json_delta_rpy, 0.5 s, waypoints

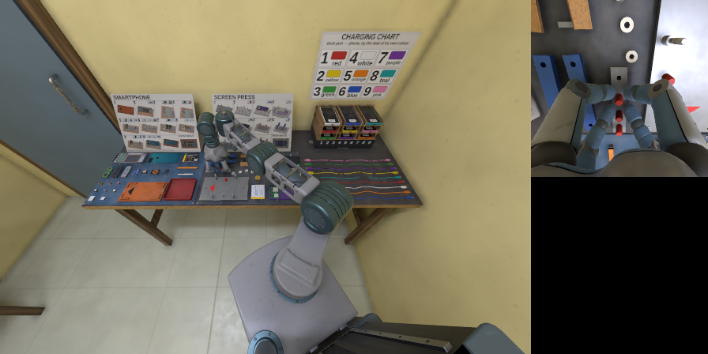R 638 70 32, 0 0 -100, -32 95 0, 24, tips 0 -22 158, 21 0 157, 0 22 158, -22 0 157. Base. Head -27 52. Camera 7 129 712, 55 -28 -79, -45 -89 0

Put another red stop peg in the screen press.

{"arm": {"position": {"x": 0.1, "y": 0.0, "z": 0.1}, "grip": 0.04, "thumb": {"thumb_x": 0.0, "thumb_y": 9.8, "thumb_z": 0.1}, "index": {"index_x": -9.4, "index_y": 0.0, "index_z": 0.1}, "middle": {"middle_x": 0.0, "middle_y": -9.4, "middle_z": 0.1}, "ring": {"ring_x": 9.4, "ring_y": 0.0, "ring_z": 0.1}}, "base": {"forward": 0.1, "left": 0.0, "turn_left": 0.0}}
